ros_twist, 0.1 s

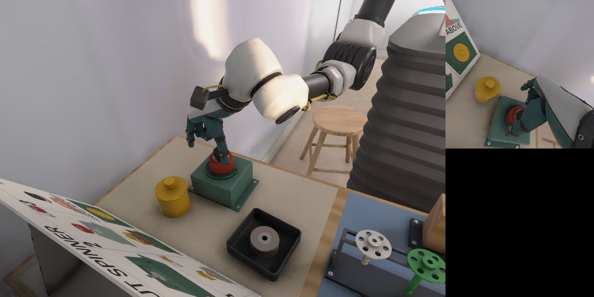R 554 -356 126, 11 2 -99, -4 -100 -3, 62, tips 15 -6 124, 15 99 125, 6 44 74, -10 40 66, -21 39 59. Base. Camera 861 -9 486, -57 -55 -61, -65 76 -8

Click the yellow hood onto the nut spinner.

twist: {linear: {x: 0.110, y: -0.053, z: -0.060}, angular: {x: 0.06, y: -0.54, z: 0.54}}
gripper: {position: 0.063}
thumb: {thumb_x: 0.000, thumb_y: 0.000, thumb_z: 0.000}
index: {index_x: 0.000, index_y: 0.000, index_z: 0.000}
middle: {middle_x: 0.000, middle_y: 0.000, middle_z: 0.000}
ring: {ring_x: 0.000, ring_y: 0.000, ring_z: 0.000}
little: {little_x: 0.000, little_y: 0.000, little_z: 0.000}
cmd_vel: {linear: {x: 0.000, y: 0.000}, angular: {z: 0.00}}
